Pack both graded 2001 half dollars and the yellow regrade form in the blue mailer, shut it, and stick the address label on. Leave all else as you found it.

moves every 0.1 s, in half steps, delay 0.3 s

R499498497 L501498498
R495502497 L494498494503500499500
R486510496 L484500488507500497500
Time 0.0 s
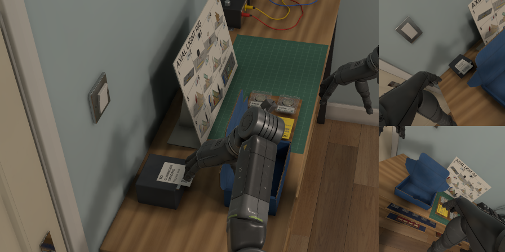C542 R588755552500600500409500542096t515488623i521606624m504606625r487607622l472604602e688712543 L505755493500600500591500458096t515512623i521394624m504394625r487393622l472396602e516732408

R468526494503502499500 L466504479513500494500
R450542492 L447506471520502491500
R439550492503504499500 L430510465526502488500
R436552492503504499500 L421510459530502486500
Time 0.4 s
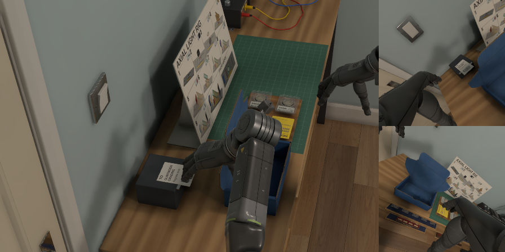C542 R585757552500600500409500542096t515488623i521606624m504606625r487607622l472604602e685710544 L502755492502600504591500458096t515512623i521394624m504394625r487393622l472396602e515734405

R448544493503504499500 L420512458531500484500
R464530494 L420510458531500484500
R482514495 L424510459530502486500
L429508462529502488500e501536451
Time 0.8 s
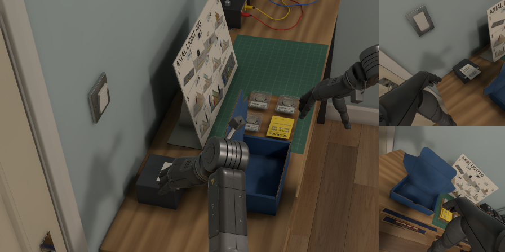C542 R572768551502600502411501545096t515488623i521606624m504606625r487607622l472604602e671704549 L487758486512597523590499457096t515512623i521394624m504394625r487393622l472396602e512743391

R501498498 L444508469523500491500
L460504477516500494500
L480502487509500496500
L492500495
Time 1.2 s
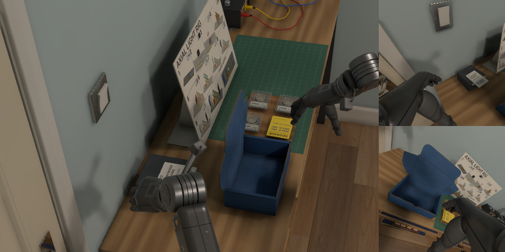C542 R570770550501600502411500545096t515488623i521606624m504606625r487607622l472604602e668703550 L473760479521589541590500456096t515512623i521394624m504394625r487393622l472396602e512751382

hold
L501498498
hold
hold
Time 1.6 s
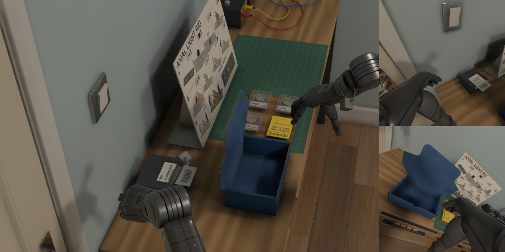C542 R570770550501600502411500545096t515488623i521606624m504606625r487607622l472604602e668703550 L470760478522587545590500456096t515512623i521394624m504394625r487393622l472396602e512752380

hold
R502496497 L504496498
hold
R502496497
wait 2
B500499500
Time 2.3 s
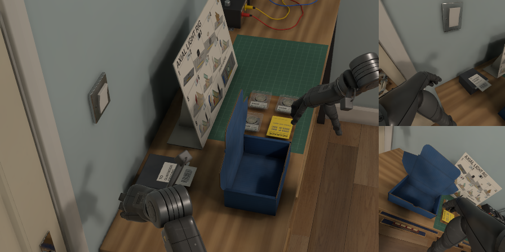C542 R570770550501600502411500545096t515488623i521606624m504606625r487607622l472604602e668703550 L470760478522587545590500456096t515512623i521394624m504394625r487393622l472396602e512752380

B498494502
B496485506
R504498500 B493474511
B490463516
B488454519
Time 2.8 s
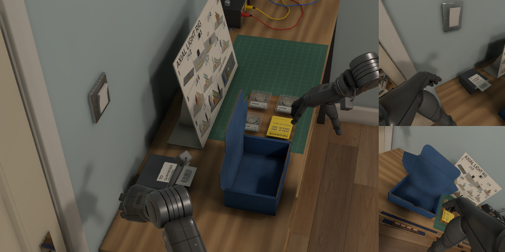C542 R570770551501600503410500544096t515488623i521606624m504606625r487607622l472604602e669703552 L471760478522587545590500457096t515512623i521394624m504394625r487393622l472396602e514752382

B486446522
B485441524
B484436526
B484435527
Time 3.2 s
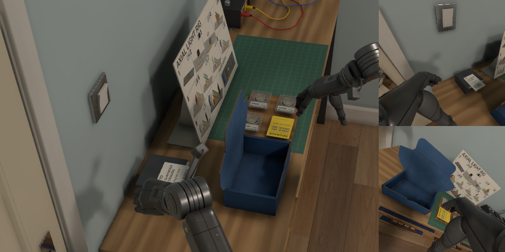C542 R577770563501600502408500540096t515488623i521606624m504606625r487607622l472604602e674703568 L481760485519587546592500461096t515512623i521394624m504394625r487393622l472396602e528752390

B483433528
B483434527
B484437526
B485442524
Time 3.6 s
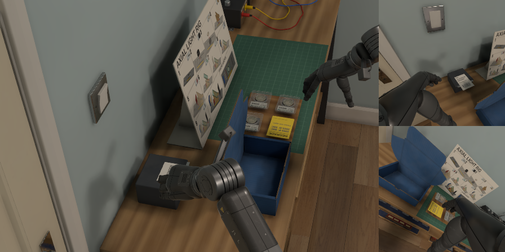C542 R584770580501600502405500532096t515488623i521606624m504606625r487607622l472604602e680703593 L494760495516587547595500469096t515512623i521394624m504394625r487393622l472396602e549752404

B487449521
B489457517
B491466514
B493476511
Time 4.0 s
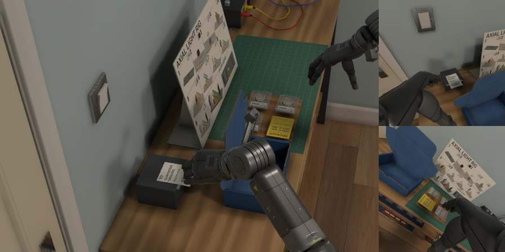C542 R589770597501600502403500526096t515488623i521606624m504606625r487607622l472604602e685703616 L506760506512587548597500475096t515512623i521394624m504394625r487393622l472396602e567752418

B496487506
hold
hold
hold
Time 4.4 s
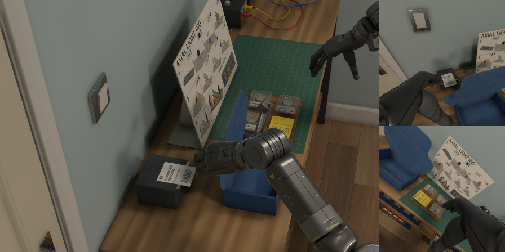C542 R591770604501600502403500523096t515488623i521606624m504606625r487607622l472604602e686703626 L511760511511587548598500478096t515512623i521394624m504394625r487393622l472396602e574752425

hold
hold
hold
hold
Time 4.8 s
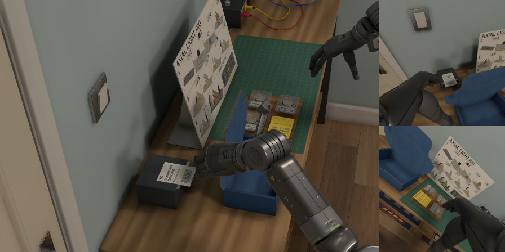C542 R591770603501600503403500523096t515488623i521606624m504606625r487607622l472604602e686703626 L511760510511587549598500478096t515512623i521394624m504394625r487393622l472396602e574752425

hold
hold
R502496501
R502496511501502503500
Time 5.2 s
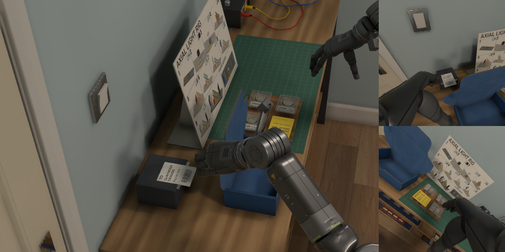C542 R591770604501600502403500523096t515488623i521606624m504606625r487607622l472604602e686703627 L511760510511587548598500478096t515512623i521394624m504394625r487393622l472396602e574752425

R501494524500506504500e512524515
R501492536501508506500e517540522
R500494548500510507500e518554528
R500498557500510507500e518566531
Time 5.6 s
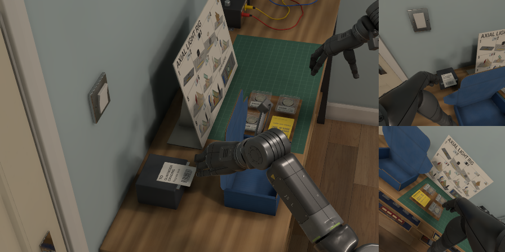C542 R591769606499600502403499524096t515488623i521606624m504606625r487607622l472604602e688705628 L511760510511587548598500478096t515512623i521394624m504394625r487393622l472396602e574752425

R498502563500512507500e516578534
R495512563498514506500e508592536
R492520561497514505500e497602534
R486528555498512503500e483608530
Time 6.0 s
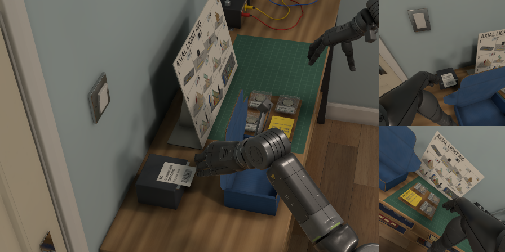C542 R590769618495600502405494531096t515488623i521606624m504606625r487607622l472604602e692718634 L511760510511587548598500478096t515512623i521394624m504394625r487393622l472396602e574752425

R479536544499508502500e472610525
R470540528498506499500e454610520
R461542513498504496500e435608513
R455542500499500494500e426602505
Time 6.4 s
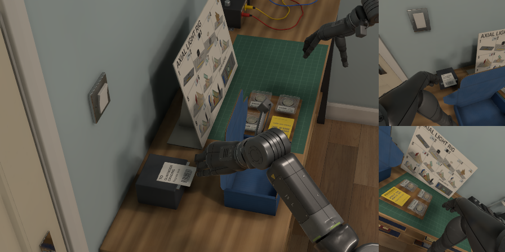C542 R587775629492600500408492539096t515488623i521606624m504606625r487607622l472604602e690740640 L511760510511587548598500478096t515512623i521394624m504394625r487393622l472396602e574752425

R446534484502496494500e418586498
R444528472504496493500e411572491
R443518463506494494500e410558485
R448512459507492493500e415546481
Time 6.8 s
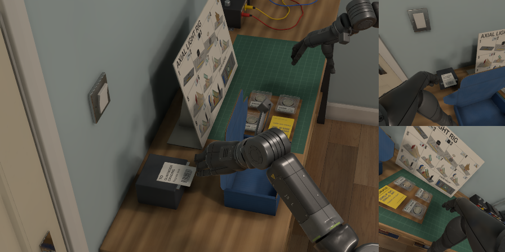C542 R578784630496600499408496540096t515488623i521606624m504606625r487607622l472604602e676760642 L511760510511587548598500478096t515512623i521394624m504394625r487393622l472396602e574753425

R452506460507492493500
R460498463508494495500
R469498466507494497500
R478496474506496499500
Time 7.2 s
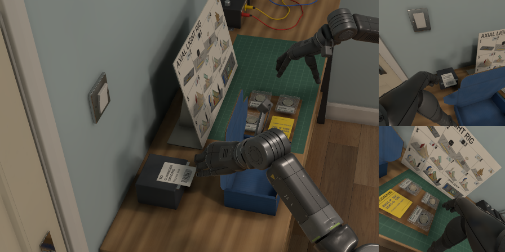C542 R567787623501600503406500535096t515488623i521606624m504606625r487607622l472604602e658770638 L511760510511587548598500478096t515512623i521394624m504394625r487393622l472396602e574752425

R487496483
R495496492
hold
hold
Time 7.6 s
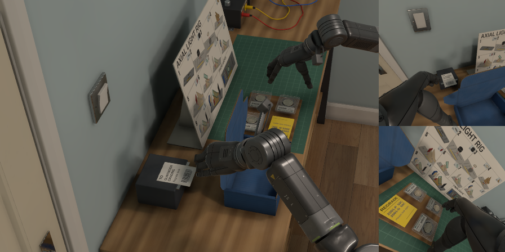C542 R562787618502600507405500533096t515488623i521606624m504606625r487607622l472604602e650772635 L511760510511587548598500478096t515512623i521394624m504394625r487393622l472396602e574752425

R501502498t500502501i500498501m500498500r500498500l500499501
R501506498t500507501i500493501m500492500r500492500l500495503
R501514498t500511501i500489501m500488500r500488500l500492504
R503518499t500512500i500487500m500488500r500488500l501492504
R504520498t500504500i500499500m500501500r500495500
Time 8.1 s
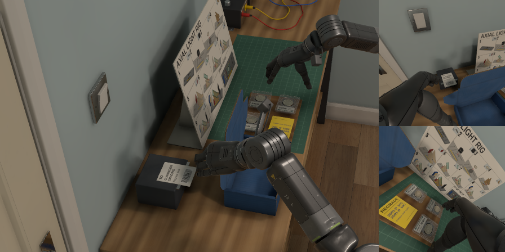C542 R561788618502600506405500533096t515489623i521604625m504605625r487605622l472604603e650772635 L511760510511587548598500478096t515512623i521394624m504394625r487393622l472396602e574752425

R504520498t500512501i500495501m500497500r500495500l500494502
R501520498t500504500i500497500r500498500l500499500
R501520498i500497500r500497500l500497501
R501520498i500498499m500496500
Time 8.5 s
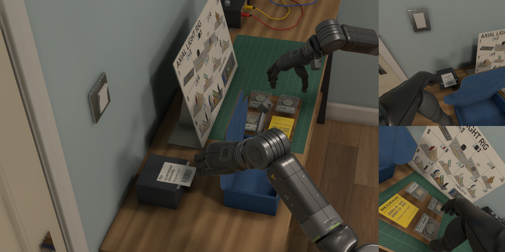C542 R562792618502600506405500533080t515501624i521594626m504596625r488593622l473595607e651774636 L511760510511587548598500478096t515512623i521394624m504394625r487393622l472396602e574752425

R501520498t500510500i500497500
R501520498t500499500i500499500m500498500
R503520499t500498500m500499500
R503520499500498500500
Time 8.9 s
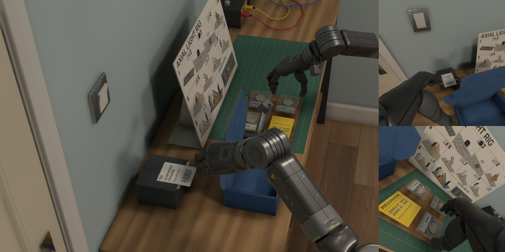C542 R561796618502600506405500533070t515505624i521589625m504591625r488590622l472591608e653775635 L511760510511587548598500478096t515512623i521394624m504394625r487393622l472396602e574752425

R501522498
R501522498t500499500
R501526498
R501522498
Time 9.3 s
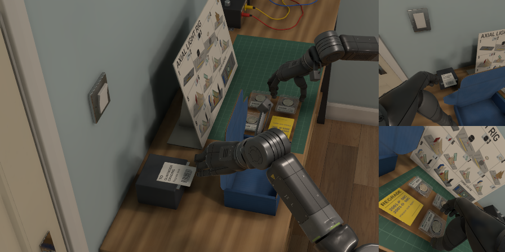C542 R562801618502600506405500532069t515506624i521589626m504589625r488590622l473591608e654776635 L511760510511587548598500478096t515512623i521394624m504394625r487393622l472396602e574752425

R501516498
hold
hold
hold
